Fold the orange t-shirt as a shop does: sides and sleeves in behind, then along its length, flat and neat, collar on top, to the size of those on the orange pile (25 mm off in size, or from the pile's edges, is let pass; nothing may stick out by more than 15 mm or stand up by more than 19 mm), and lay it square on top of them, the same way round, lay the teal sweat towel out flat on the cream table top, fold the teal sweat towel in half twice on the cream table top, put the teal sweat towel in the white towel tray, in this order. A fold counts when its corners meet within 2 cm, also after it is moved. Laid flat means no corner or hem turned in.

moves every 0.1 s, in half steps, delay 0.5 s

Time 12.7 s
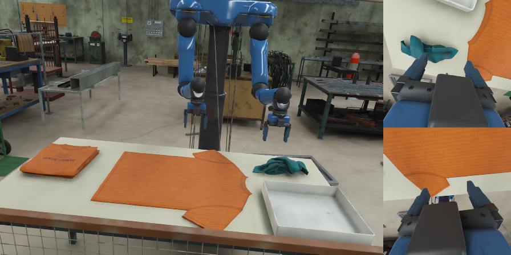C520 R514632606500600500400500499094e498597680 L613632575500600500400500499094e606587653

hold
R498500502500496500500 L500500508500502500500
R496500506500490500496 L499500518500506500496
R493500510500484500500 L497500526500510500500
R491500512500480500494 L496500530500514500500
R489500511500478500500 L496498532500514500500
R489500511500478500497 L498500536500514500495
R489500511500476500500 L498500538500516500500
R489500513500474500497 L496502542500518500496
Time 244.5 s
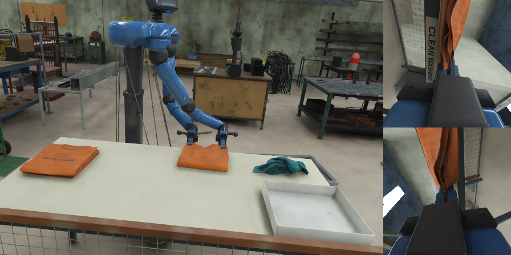C520 R561682653493528404502596528009e503623684 L509682657492510401499401490010e467638768

R500456500e496464498 L500456500e497462502
R500460500e500462500 L500460500e498462501
R500462500e501460502 L500464500e500460500
R500462500e501460502 L500462500e500460500
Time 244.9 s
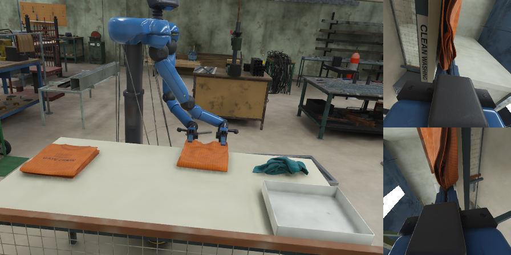C520 R561676653493529405502596529009e502618683 L509676657493510401499401490010e467632768

R500462500e503460500 L498464501e500460500
R500462500e503460500 L498462501e500460500
R500460500e501460502 L500460500e500460500
R500458500e500460500 L500458500e498460501
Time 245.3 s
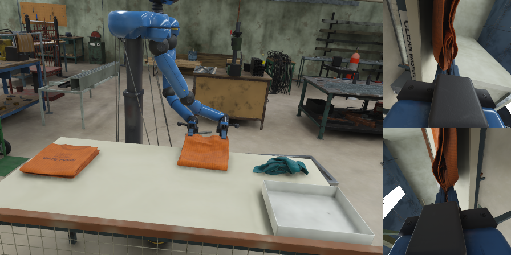C520 R561666653493529405502596529009e501610683 L509666657493511401499401489010e466624769

R500458500e500460500 L500458500e498460501
R500460500e500460500 L500460500e498460501
R498462501e500460500 L500462500e500460500
R498464501e504458502 L500464500e502460499
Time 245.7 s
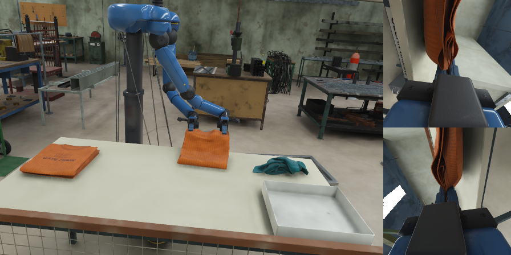C520 R561657653493529405502596529009e501599683 L509656657493510401499401490010e466613769

R500474500e511452505 L498474501e504460495
R500486500e511468505 L498486501e502476496
L500496500
hold
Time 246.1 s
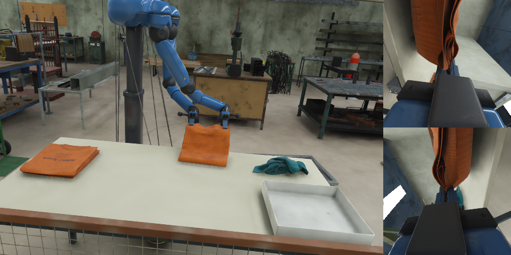C520 R561648653493529405502596529009e501590683 L509647657493511401499401489010e466604769

hold
R500498500
hold
hold
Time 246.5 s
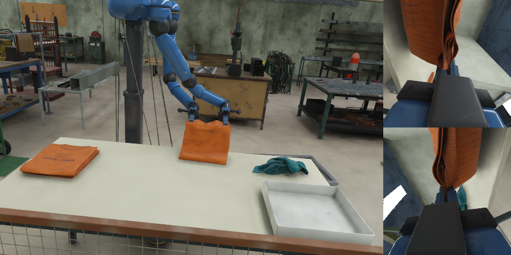C520 R561643653493529405502596529009e503584684 L509643658493511401499401489010e467598768

hold
hold
hold
hold
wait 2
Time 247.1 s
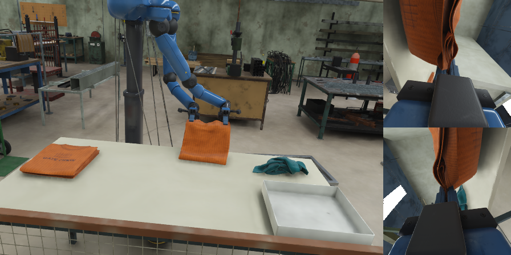C520 R561643653493529405502596529009e502584684 L509643657493511401499401490010e467599768

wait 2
R503498500 L502498499
R513496501507500500500 L513496501504502499500
R524492500513502498500 L525494504510504500500
R530490501515502497500 L532492504512504499500
R534492503516502498500 L534492503514504500500
R536490502516502498500 L534490503514504500500
R534490503517502500500 L534490503514504500500
R534490503519502499500 L535490505514504500500
